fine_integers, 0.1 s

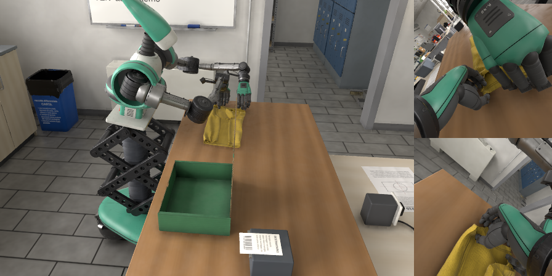R 400 242 817, 0 -2 -100, 1 100 -2, 28, tips 15 25 124, 21 68 125, 4 69 125, -13 67 122, -28 69 109. L 516 232 816, 1 -10 -99, 0 99 -10, 22, tips 16 -31 123, 21 -67 124, 4 -69 124, -13 -66 122, -28 -69 109. Base. Camera 482 -1511 1597, -7 87 -49, 100 9 1
39986,24171,81675,-116,-31374,370,2818,1480,2518,12441,2105,6812,12531,414,6860,12534,-1253,6730,12199,-2785,6946,10924,51596,23217,81581,30,31292,-1620,2202,1564,-3067,12285,2097,-6657,12425,399,-6882,12433,-1264,-6642,12190,-2796,-6852,10936,0,0,0

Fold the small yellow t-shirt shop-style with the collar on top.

40002,24040,81425,-125,-31371,404,1118,1584,3479,12249,2105,6258,12481,414,6413,12484,-1253,6384,12199,-2786,6571,10924,51604,23129,81438,15,31308,-1636,0,1915,-6071,10963,1998,-4983,11927,399,-5913,12181,-1265,-6407,12192,-2797,-6611,10937,-16,3,1
